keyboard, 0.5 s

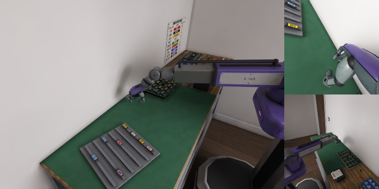R -31 610 822, 0 100 4, -100 0 2, 18, tips 17 22 105, 17 74 105, 6 36 85, -8 31 78, -18 32 68. Base. Camera 654, 1 55 83, 100 -2 0

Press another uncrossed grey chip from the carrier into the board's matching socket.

> a34 f1 s126 e33 l1 middle 0 0 2
